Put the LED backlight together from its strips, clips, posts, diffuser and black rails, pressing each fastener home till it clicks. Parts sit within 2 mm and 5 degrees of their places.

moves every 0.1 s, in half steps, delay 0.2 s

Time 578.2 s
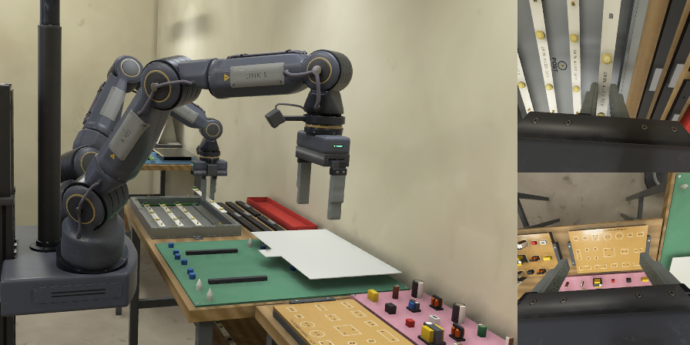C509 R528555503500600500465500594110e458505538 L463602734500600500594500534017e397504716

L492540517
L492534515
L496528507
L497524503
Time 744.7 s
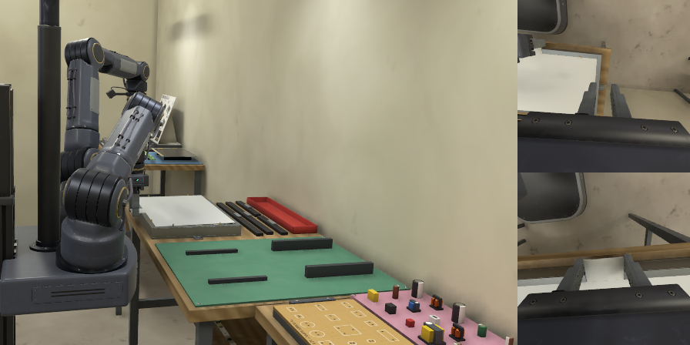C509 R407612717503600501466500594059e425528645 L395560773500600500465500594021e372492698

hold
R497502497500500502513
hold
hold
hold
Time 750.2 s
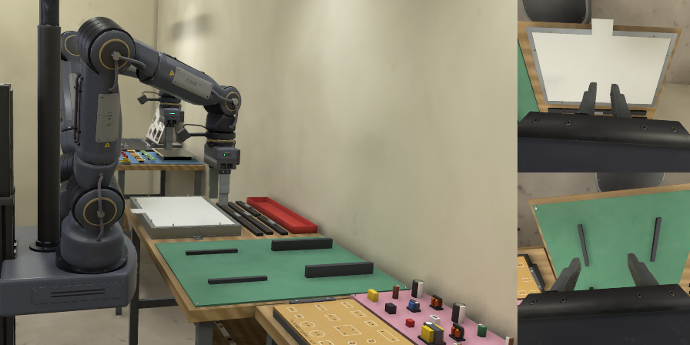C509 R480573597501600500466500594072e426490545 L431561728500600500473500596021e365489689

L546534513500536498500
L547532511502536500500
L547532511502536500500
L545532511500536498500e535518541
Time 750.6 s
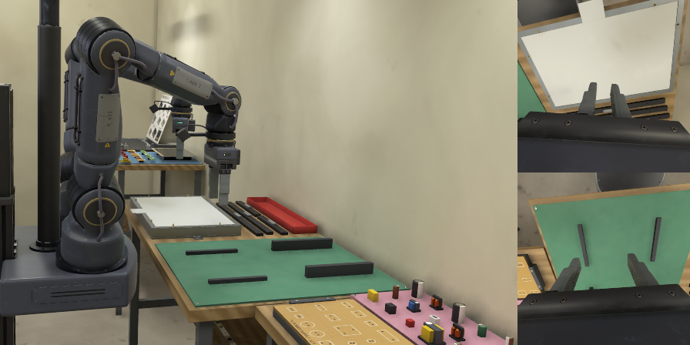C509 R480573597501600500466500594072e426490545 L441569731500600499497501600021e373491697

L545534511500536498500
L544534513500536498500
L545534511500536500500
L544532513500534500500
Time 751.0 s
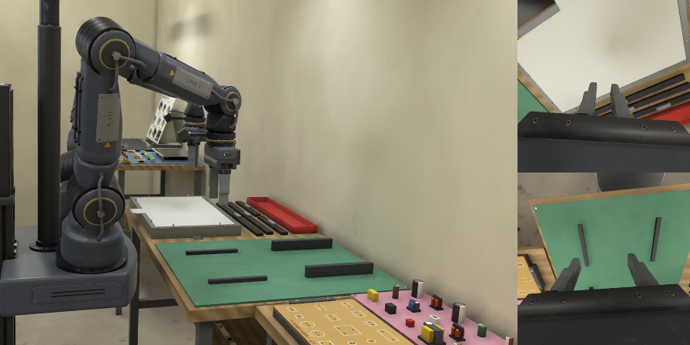C509 R480573597501600500466500594072e426490545 L450575733500600500521500598021e382495706

L544532513500536498500
L545532511500536498500
L545532511500534500500
L547532511500534500500
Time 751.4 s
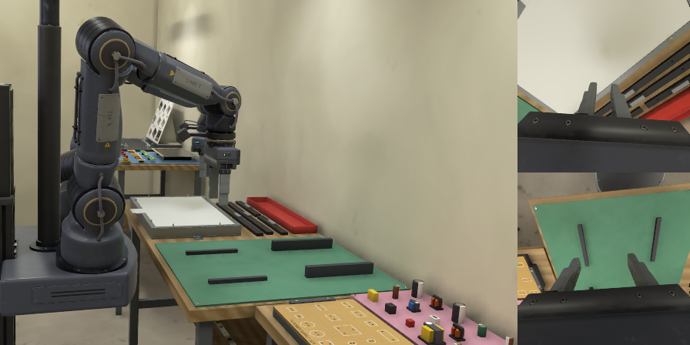C509 R480573597501600500466500594072e426490545 L462584736500600500549500587021e391500714

L547534511500536498500
L545532511500536498500
L544532513502536500500
L544532513502534500500
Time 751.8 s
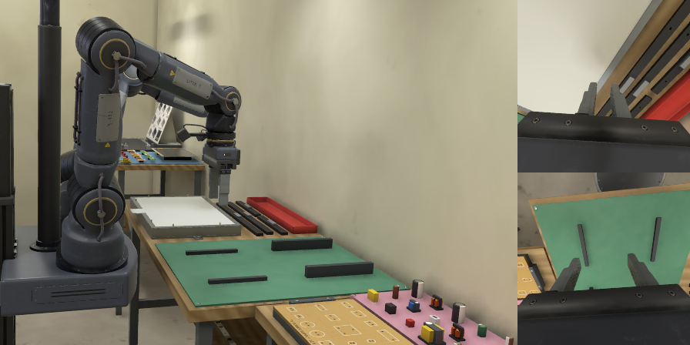C509 R480573597501600500466500594072e426490545 L472591739500600499571501571021e400507720

L545534511500536498500
L543534510500534498500
L535542508500528500500
L525550506500520500500
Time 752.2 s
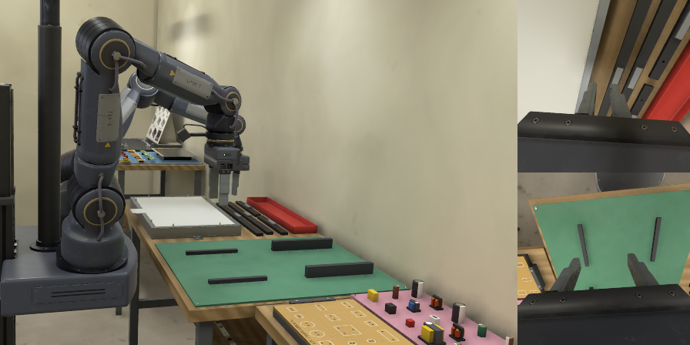C509 R480573597501600500466500594072e426490545 L482599742500600500587500549021e410516724

L512542503500510498500
L502530500
L498516500
L498504500
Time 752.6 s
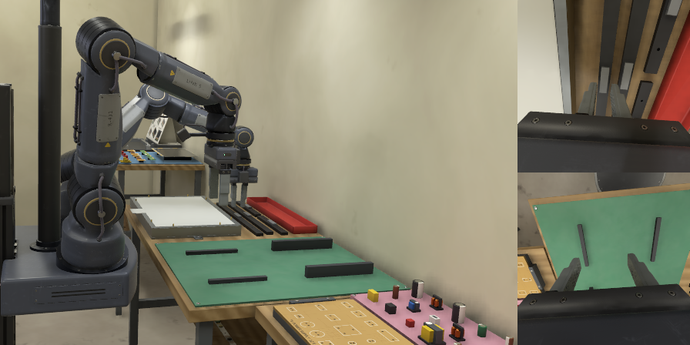C509 R480573597501600500466500594072e425490545 L488609743500600499594501535021e416523727

hold
hold
L498506500
L498516500
L498522500
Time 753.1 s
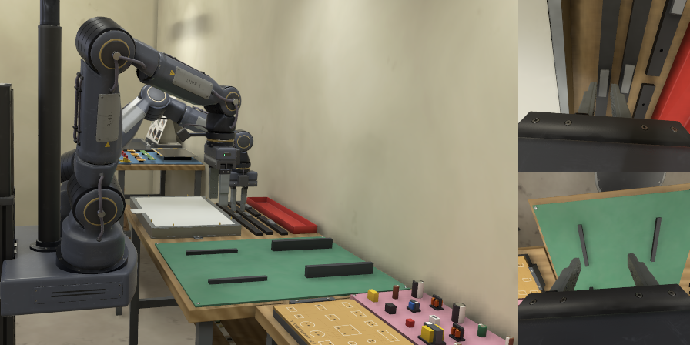C509 R480573597501600500466500594072e425490545 L488611743500600499594500535021e416524727

L499518498
L499510498
hold
L498498500
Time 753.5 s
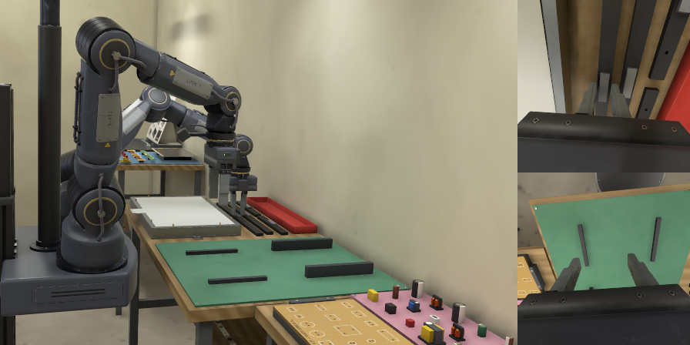C509 R480573597501600500466500594072e426490545 L488615743500600499594500535021e417526728

L498498500500500500479
hold
hold
hold
hold
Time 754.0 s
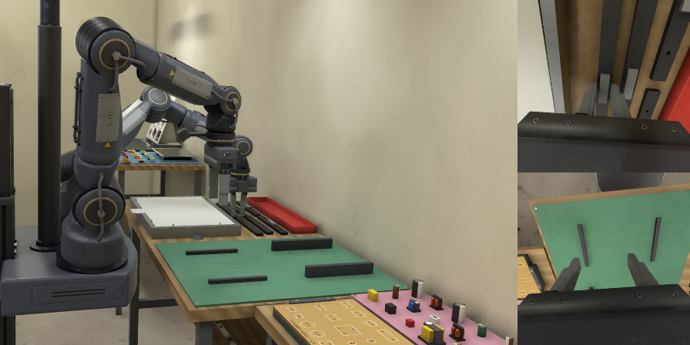C509 R480573597501600500466500594072e426490545 L488616743500600499594500535016e417526728

hold
L499488498
L499478498
L500462500
L498450500
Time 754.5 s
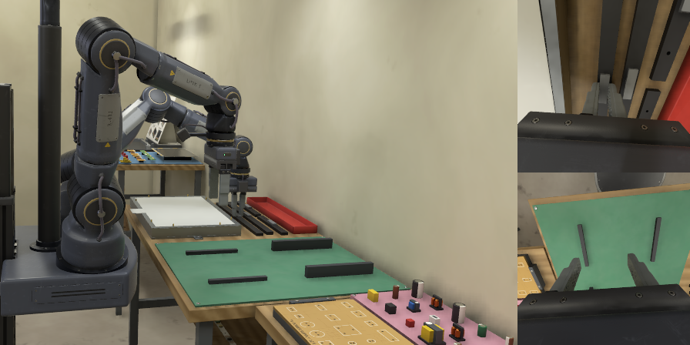C509 R480573597501600500466500594072e426490545 L488615743500600499594500535013e417526728

L491432496
L478420491
L454430479
L429448471e429446485
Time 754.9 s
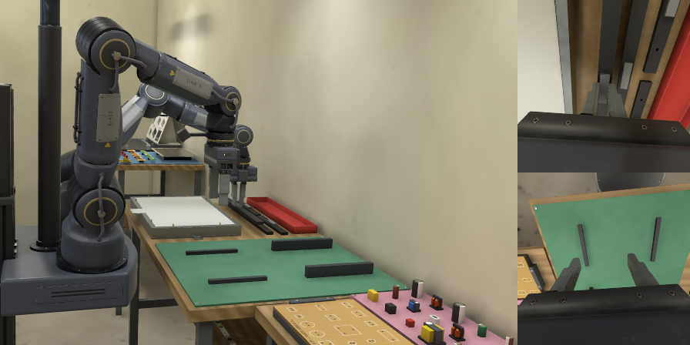C509 R480573597501600500466500594072e426490545 L487604743500600500594500535013e415521726

L412474465e422448484
L402492460e422450473
L399500458e422452465
L399500458
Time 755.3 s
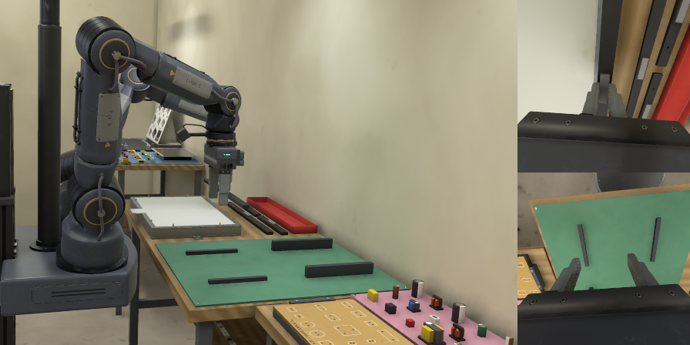C509 R480573597501600500465500594072e426490545 L476594739501600500594500535013e401509722

L401500460
L401500460
L399500458
L401500458500502500500
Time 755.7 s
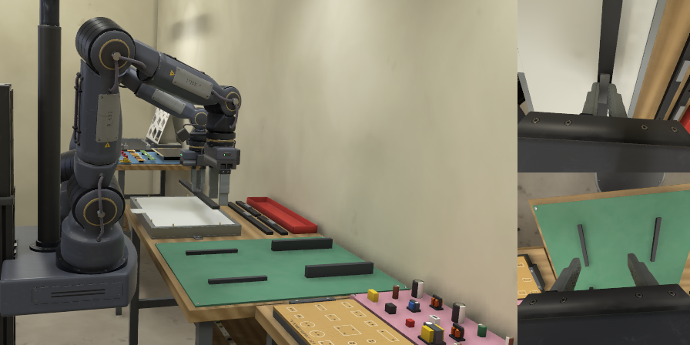C509 R480573597501600500466500594072e426490545 L455594730500600500594500535013e384499713

L408500462
L421498469
L442498478500500502500
L464498485
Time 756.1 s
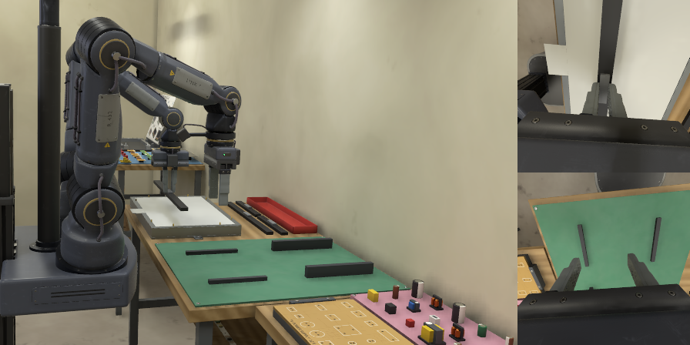C509 R480573597501600500466500594072e426490545 L431594720501600500594499534013e371491696

L483500494
hold
L498498500
hold
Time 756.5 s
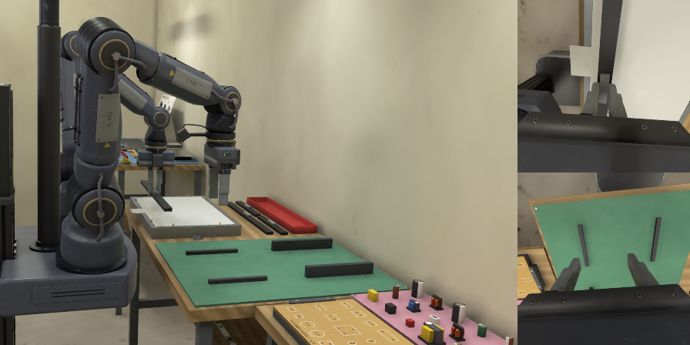C509 R480573596501600500466500594072e426490545 L422594717500600500594500534013e367489688

L498500500
L494504501
L485512503
L474524506
L465532508
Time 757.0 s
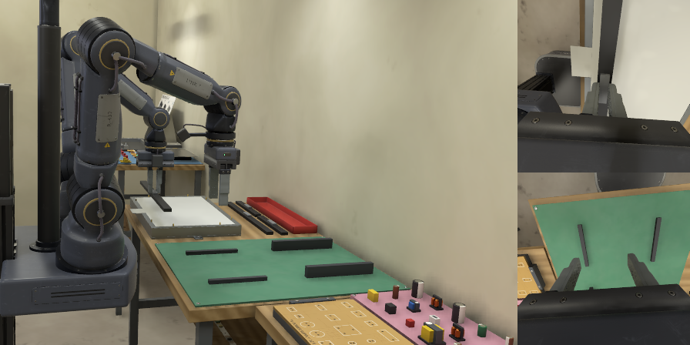C509 R480573597501600500466500594072e426490545 L422595717500600500594500534013e367489688

L465532508
L470528507
L481524504
L494520501
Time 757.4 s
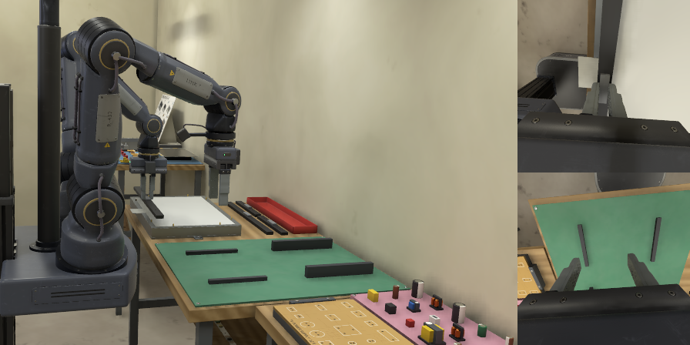C509 R480573597501600500466500594072e426490545 L417600719500600500594500534013e367489689

L498516500
L500514498
L499508498
hold
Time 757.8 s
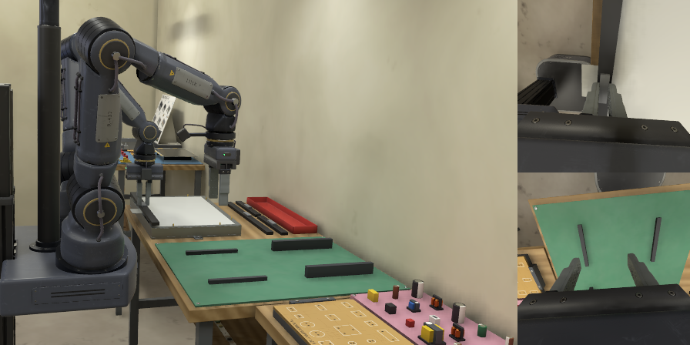C509 R480573597501600500466500594072e426490545 L414606719500600500594500534013e368489692

hold
L499504498
L499510498
L499516498
L499520498
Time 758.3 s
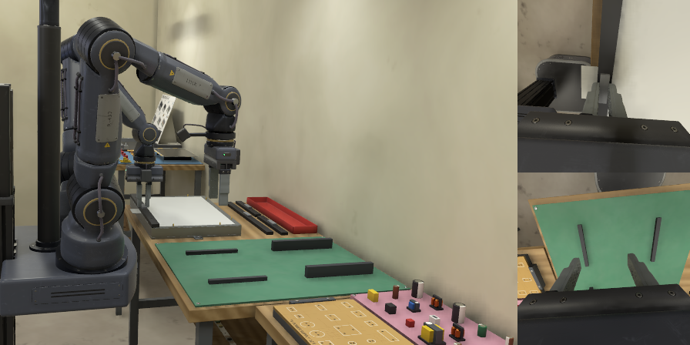C509 R480573597501600500466500594072e426490545 L413607719500600500594500534013e369490693

hold
R500500500500500502500 L499520498
hold
R500498502
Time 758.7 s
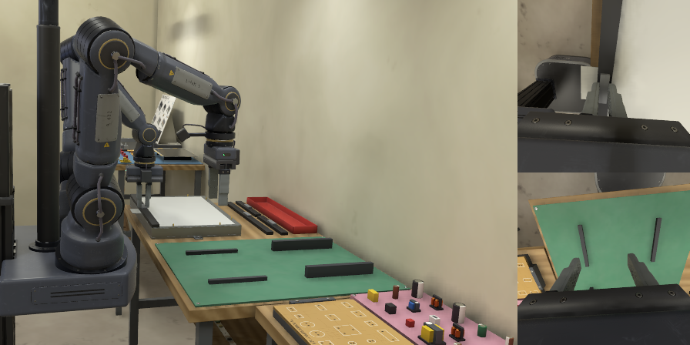C509 R480573596501600500465500594072e426490545 L414607719500600500594500534013e369490693

L499518498
L499514498
L499506498
L499500498
L499494498
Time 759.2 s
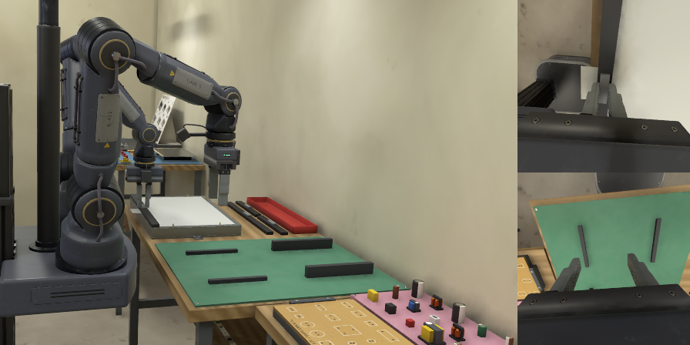C509 R480573596500600500466500594072e426490545 L414607719500600500594500534013e369490693

hold
hold
L499494498500500500510
L499494498500500500508
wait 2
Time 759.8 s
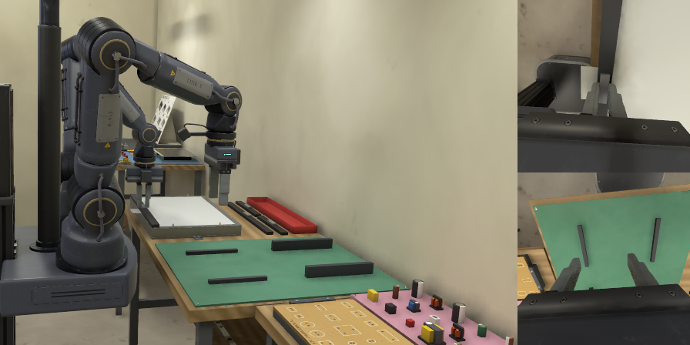C509 R480573597500600500466500594072e426490545 L414607719500600500594500534013e369490692

hold
hold
L500498500
L500486500
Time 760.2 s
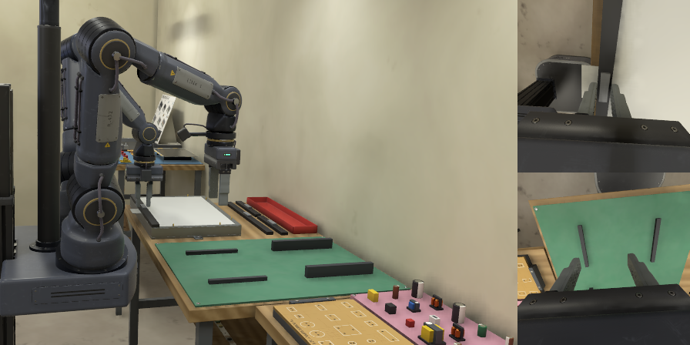C509 R480573596500600500465500594072e426490545 L413606719500600500594500534021e369489692

L504472501
L531468509
L562472523
L587486533
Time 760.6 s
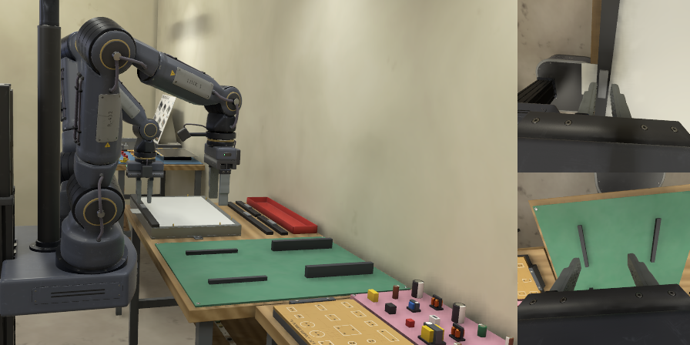C509 R480573596500600500465500594072e426490545 L415602720500600500594500534021e368489690

L598498536
L602504537
L602506537e559544582
L602504537
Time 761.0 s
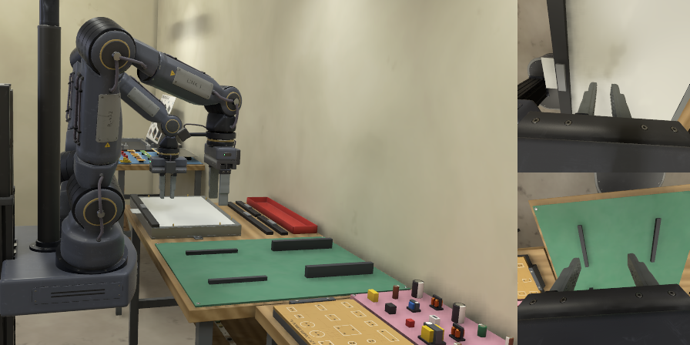C509 R480573597500600500465500594072e426490545 L434600727500600500594500534021e374493702

L602504538
L604504537
L598504536
L600502536
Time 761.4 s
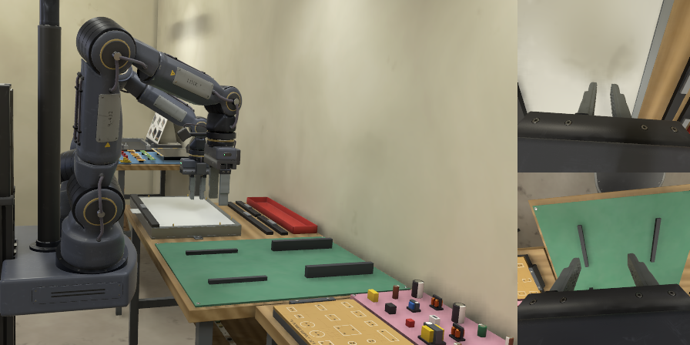C509 R480573597500600500465500594072e426490545 L457601735499600500594501534021e388503718

L600502536
L604504537
L598506536
L579518529500500498500
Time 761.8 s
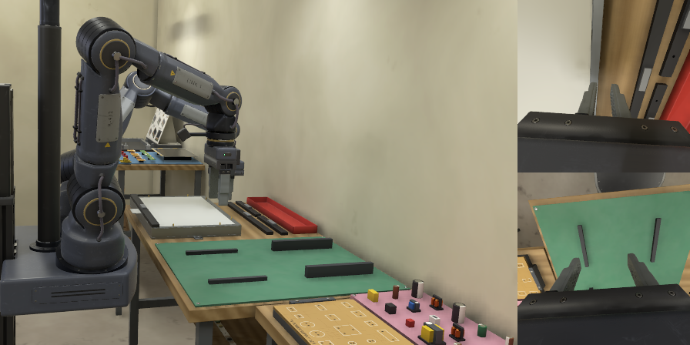C509 R480573597500600500466500594072e426490545 L476602742499600500594501534021e406515725

L558530522
L532534514
L511528505
L500516500
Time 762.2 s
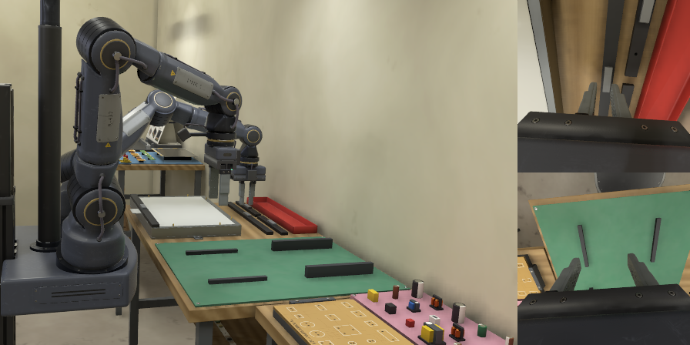C509 R480573597500600500465500594072e426490545 L495607749499600499594501534021e422528726

hold
hold
hold
L498506500
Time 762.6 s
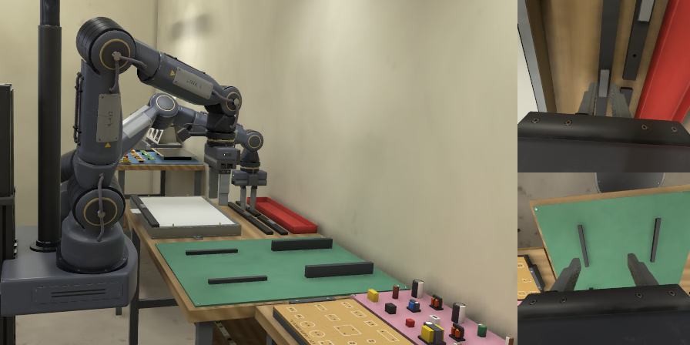C509 R480573597500600500465500594072e426490545 L496611749500600500594500534021e424531727

L498516500
L498522500
L499518498
L499510498
hold
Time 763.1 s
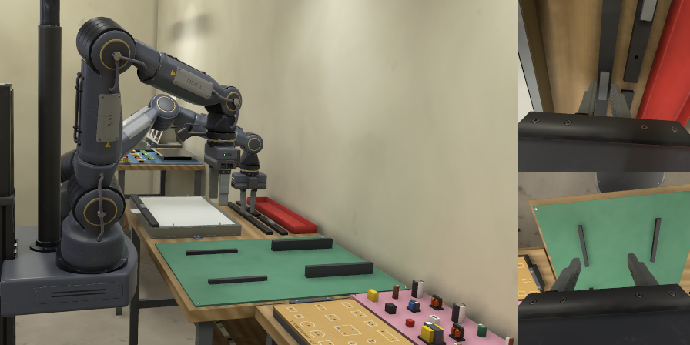C509 R480573597500600500466500594072e426490545 L496614749500600500594500534021e424532727

hold
L498498500500500500479
hold
hold
hold
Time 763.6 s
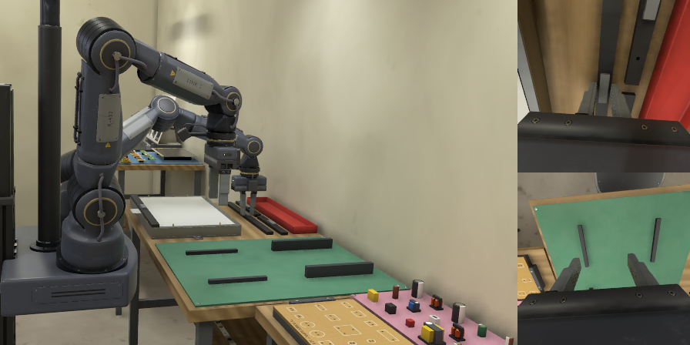C509 R480573597500600500466500594072e426490545 L496615749500600500594500534021e424532728

hold
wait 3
L499490498
L499478498
L498462500
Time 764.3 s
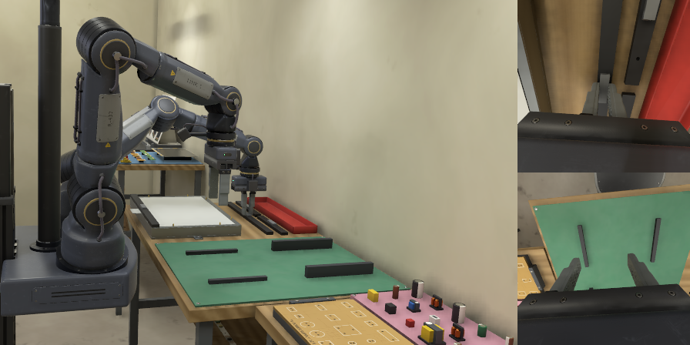C509 R480573597500600500465500594072e426490545 L496615749500600500594500534013e424532728

L498448500
L493436494
L486428489
L469432476
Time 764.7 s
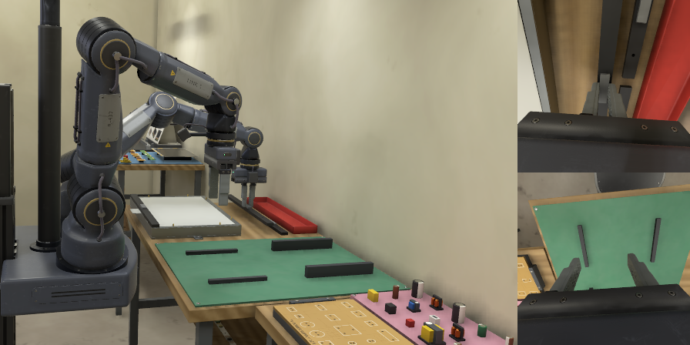C509 R480573597500600500466500594072e426490545 L496607749500600500594500534013e423529726

L451444464
L442468459e444452495
L446490460
L459502472
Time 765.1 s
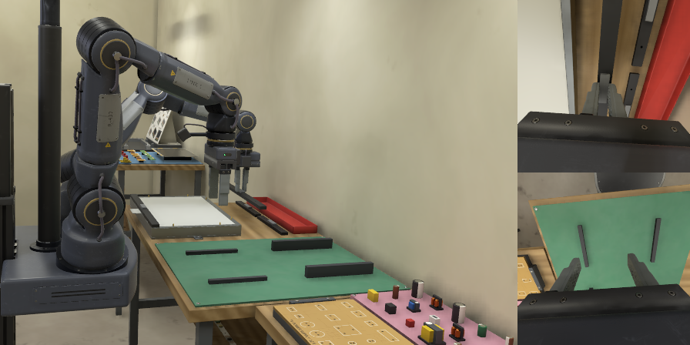C509 R480573597500600500465500594072e426490545 L489595745500600500594500534013e415519724

L474500479
L488498491
L495498497
hold
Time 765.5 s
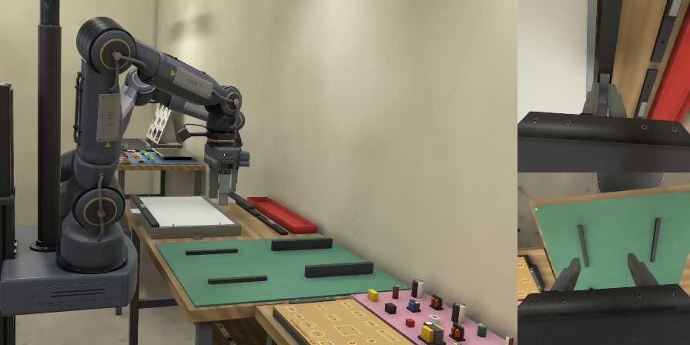C509 R480573597500600500466500594072e426490545 L480594738500600500594500534013e407513723

hold
L494504501
L485512503
L472524506
L465530508
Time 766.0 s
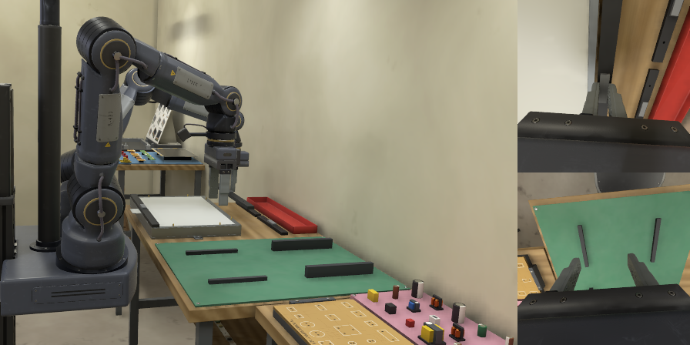C509 R480573597500600500465500594072e426490545 L480594738500600500594500534013e406512723

L465532508
L472528506
L483522502
L494518501
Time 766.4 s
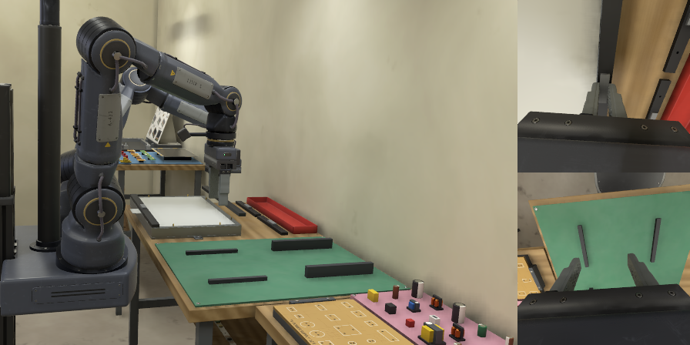C509 R480573597500600500465500594072e426490545 L473601740500600500594500534013e403512724

L498516500
L498514500
L499508498
hold
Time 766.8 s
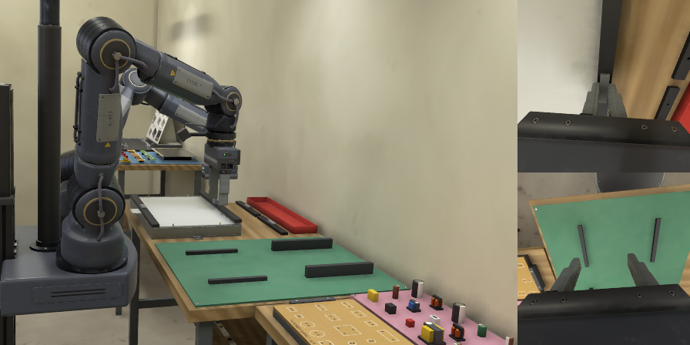C509 R480573597500600500466500594072e426490545 L471605740500600500594500534013e402513725

hold
L498504500
L498510500
L498516500
L498520500
L499520498
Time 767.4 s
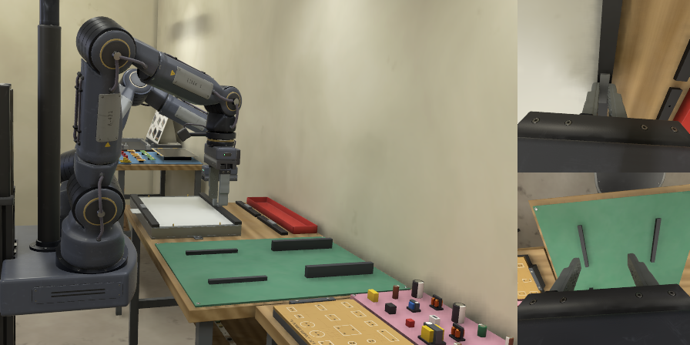C509 R480573596500600500465500594072e426490545 L471607740500600500594500534013e403513725

hold
hold
L499514498
L499506498
L499500498
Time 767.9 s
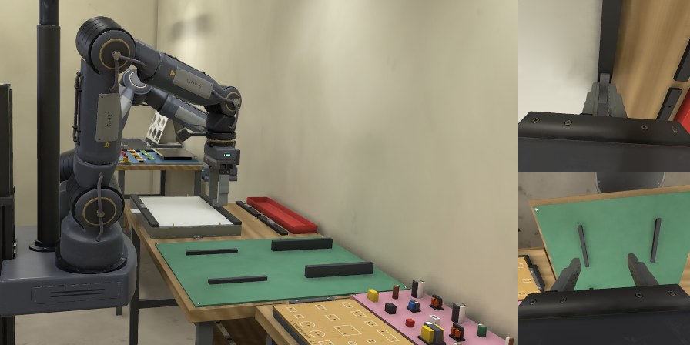C509 R480573596500600500465500594072e426490545 L471607740500600500594500534013e403513725

L499494498
hold
hold
L499494498500500500510
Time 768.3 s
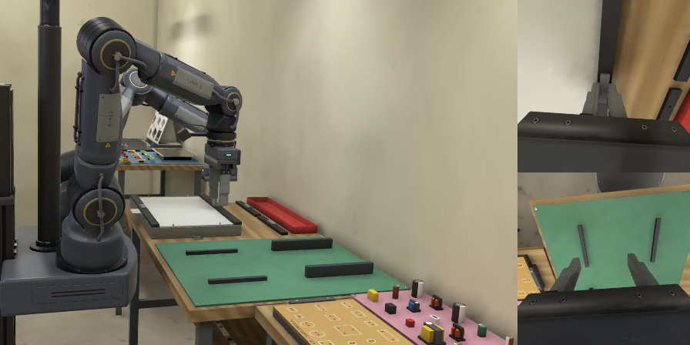C509 R480573597500600500466500594072e426490545 L471607740500600500594500534013e403513725

L499494498500500500508
hold
hold
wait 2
L498498500
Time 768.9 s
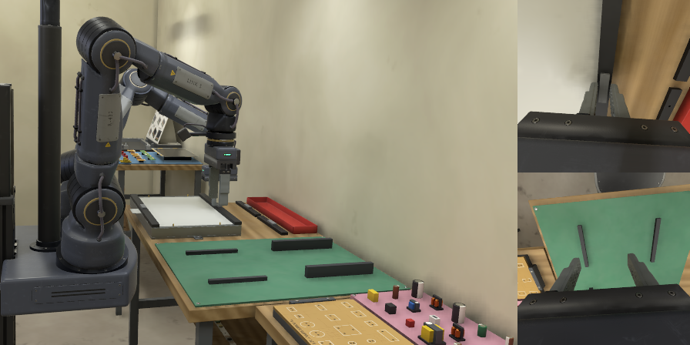C509 R480573597500600500466500594072e426490545 L471606740500600500594500534021e402513725

L498486500
L505472497
L529468488
L559474477
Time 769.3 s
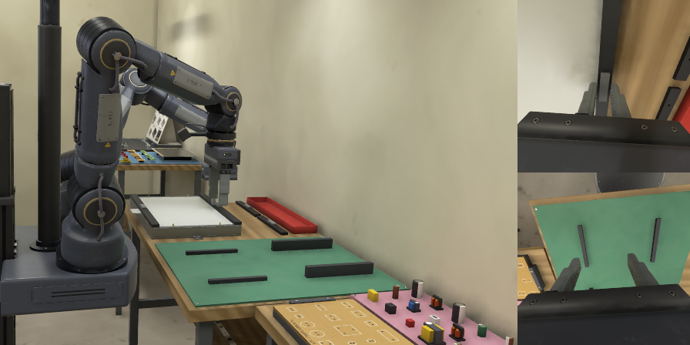C509 R480573597500600500466500594072e426490545 L471606740500600500594500534021e402512724

L581490470
L594500467
L597508465
L595508465
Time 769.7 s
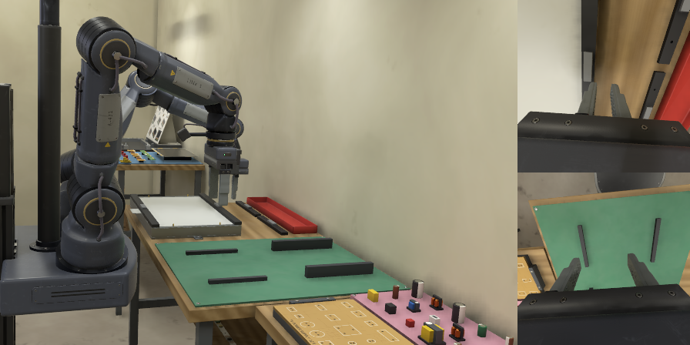C509 R480573597500600500466500594072e426490545 L480600737500600500594500534021e410515723

L597508465
L594510467
L574522472
L552536481
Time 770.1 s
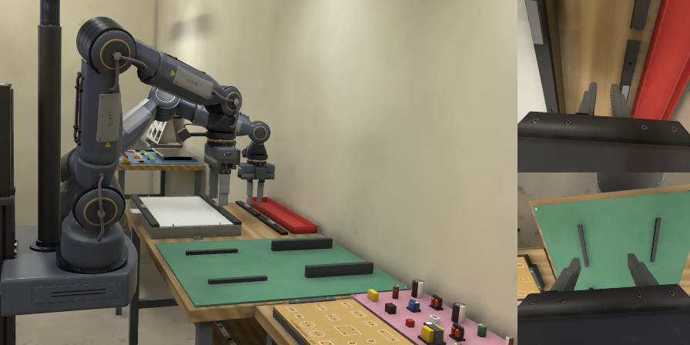C509 R480573597500600500465500594072e426490545 L504602729500600500594500534021e428525719

L525534491
L507526497
L500514500
hold
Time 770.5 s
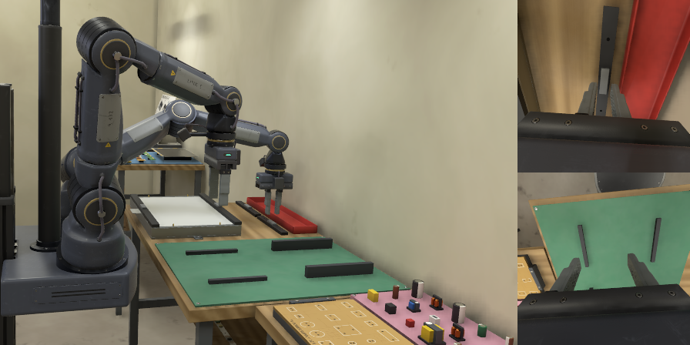C509 R480573596500600500465500594072e426490545 L516609725500600500594500534021e440535714

hold
hold
hold
hold
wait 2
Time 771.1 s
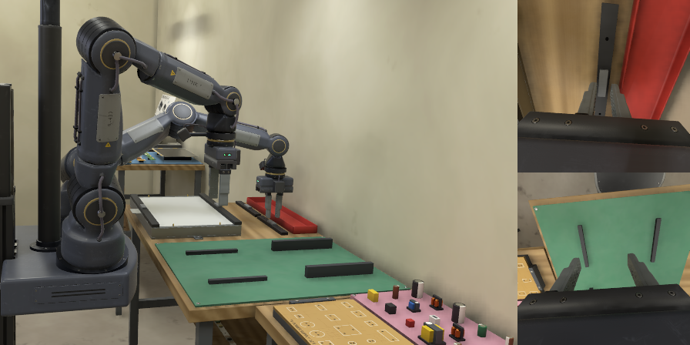C509 R480573596500600500466500594072e426490545 L517611725500600500594500534021e440536714

L496506501
L496516501
L496520499
L496518499
L498510500
hold
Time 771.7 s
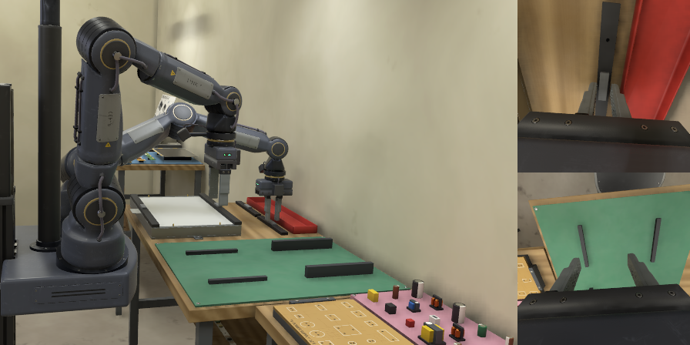C509 R480573596500600500466500594072e426490545 L516613725500600500594500534021e440537715

hold
L498498500500500500479
hold
hold
hold
